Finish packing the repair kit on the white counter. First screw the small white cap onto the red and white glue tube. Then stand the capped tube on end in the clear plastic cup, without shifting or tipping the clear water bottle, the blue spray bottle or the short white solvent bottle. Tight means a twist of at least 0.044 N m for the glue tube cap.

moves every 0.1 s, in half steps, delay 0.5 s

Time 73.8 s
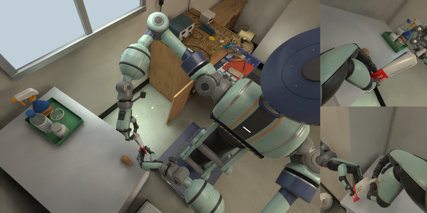C561 R489692315538587469451490413002t518534607i520556607m507545563r490543556e515625424 L501713303469542585588479542007t515465625i521443626m503444625r487447622e605684224

R510504501518542485500
R510504501514528490500
R507506505509520491500
R507504505509518491500e484500459
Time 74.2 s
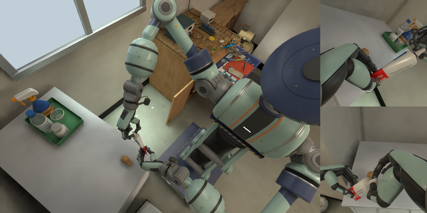C561 R489692315537587468420513442002t518534607i520556608m507545563r490543556e520596406 L501713303469542585588479542007t515465625i521443626m503444625r487447622e605684224

R506504503509518491500e477510478
R504502503509518493500e478508472
R506502503509518493500e478506470
R508502503511518494500e476508474
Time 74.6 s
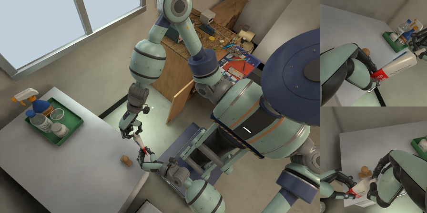C561 R489692315537587468410525465002t518534607i520556607m507545563r490543556e525581387 L501713303469542585588479542007t515465625i521443626m503443625r487447622e605684224

R506504503511522492500e473514478
R506504503521544483500t502510495e463522478
R508504503532570474500e447536478 Lm500500501r501505498
R508502501539582469500e431546472
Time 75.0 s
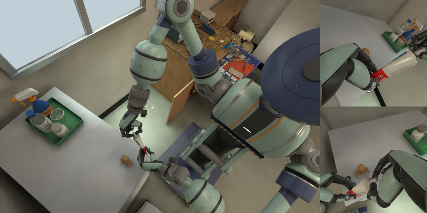C561 R489692315538587468408532480002t518534606i520556608m507545563r490543556e525580385 L501713303469542585588479542007t515465625i521443626m503443625r487447622e605684224

R508502501539586467500e420558464
R508500501539588467500e415570459 Lt504482494m501504497r501504498
R508500501539586467500e416576455
R508500501537586467500e421580450
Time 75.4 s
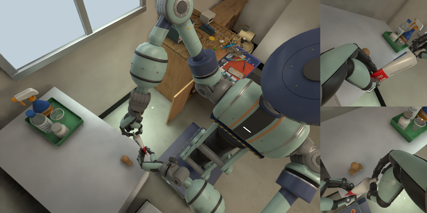C561 R490692315537587468412544517002t518534606i520556608m507545563r490543556e522583385 L501713303469542585588479542007t515465625i521443626m503443625r487447622e605684224

R508500501537588467500e441558435 L503496507m500502499
R508500501538586465500e456544427
R509500497538584465500e461546434
R507500497533578470500e468542443
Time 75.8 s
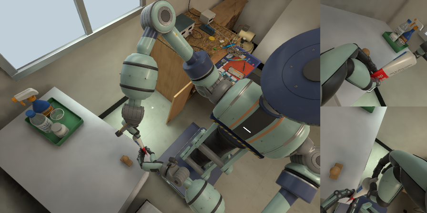C561 R490692315537587468454547576002t518534606i520556608m507545563r490543556e508595382 L501713303469542585588479542007t515465625i521443626m504444624r488448622e605684224

R504500501528564476500
R504498501516538484500
R506500501505514493500t503510495
hold
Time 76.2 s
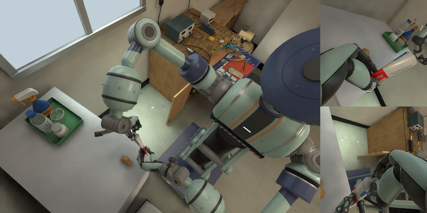C561 R491691315537587469522525594002t518534606i520556608m507545563r490543556e500604374 L501713303469542585588479542007t515465625i521443626m504444624r488448622e605684224

hold
R504500503500500500500 Lt505482494m500501500
hold
hold
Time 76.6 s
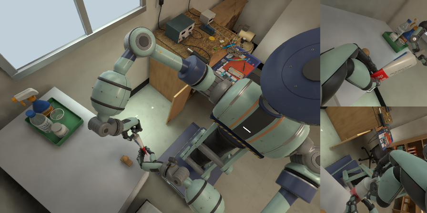C561 R491691315537587469552508585002t518534606i520556608m507545563r490543556e498607372 L501713303469542585588479542007t515465625i521443626m504444624r488448622e605684224

hold
Rt502509496
Rt501504498i500496498
Rt500499500i500500501
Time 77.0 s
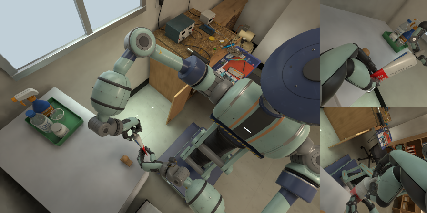C561 R491692315537588469552508585002t519534606i520556608m507545563r490543556e498607372 L501713303469542585588479542007t515465625i521443626m504444625r488448622e605684224

Ri500501500
Ri500501500
Rt500498500
Rt500497500i500502500
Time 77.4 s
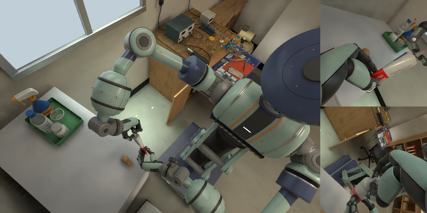C561 R491691315537588469552508585002t519534606i520556608m507545563r490543556e498607372 L501713303469542585588479542007t515465625i521443626m504444625r488448622e605684224

Rt500493500i500507500m500499502r500499502
Rt498491502i498510500m500499505r500499505
Rt498493501i498507500m500499506r500497506
Rt499499500i498503500m500500506r500498506
